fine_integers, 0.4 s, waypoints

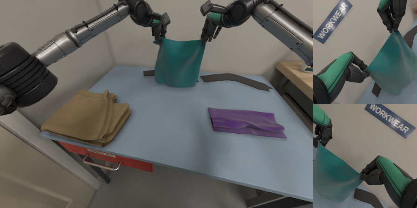R 779 -112 1075, 44 15 -89, 88 13 46, 0, tips 17 41 125, 22 52 126, 4 48 126, -13 47 122, -28 49 109. L 785 78 1070, 46 -2 -89, -79 46 -41, 0, tips 16 -38 125, 22 -52 126, 8 -49 125, -12 -47 122, -28 -49 109. Base. Head 8 30. Camera 184 12 1221, 73 12 -67, 14 -99 -3
77925,-11166,107494,18249,21692,5962,0,1674,4085,12512,2174,5176,12611,418,4829,12610,-1267,4675,12167,-2775,4888,10921,78501,7762,107048,-14097,23304,-3638,0,1636,-3844,12461,2162,-5202,12618,799,-4931,12498,-1233,-4651,12179,-2764,-4892,10926,0,0,0,1390,5230

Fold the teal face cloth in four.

77529,-11220,104094,18172,21699,6037,36,2124,8543,9696,1798,2514,11218,514,3546,11865,-1267,4671,12168,-2767,4885,10921,77258,7996,103648,-14154,23227,-3665,0,2123,-8256,9757,1805,-2358,11134,478,-3847,11881,-1230,-4745,12184,-2774,-4919,10920,-17,30,-3,1390,5230
